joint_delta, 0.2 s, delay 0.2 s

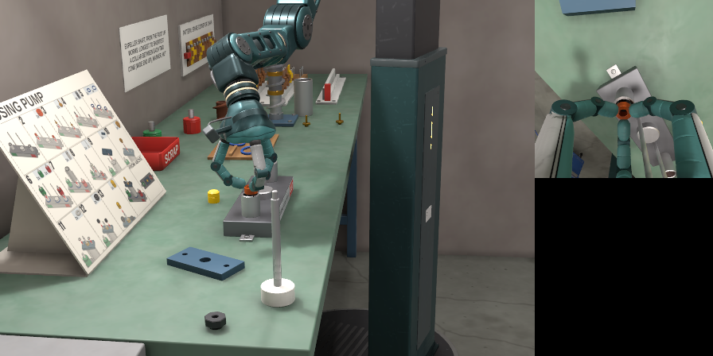R joints -93 40 52 32 -65 128, -5 555 79, -3 0 -100, 75 -66 -3, 18, tips 0 -18 136, 15 9 136, -14 8 136. Torso joints 737. Base. Camera -621 1630 477, 46 -84 -29, -88 -47 -3

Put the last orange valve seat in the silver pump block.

R501502475507520485485t500504498i496495497m504496498 B500500500
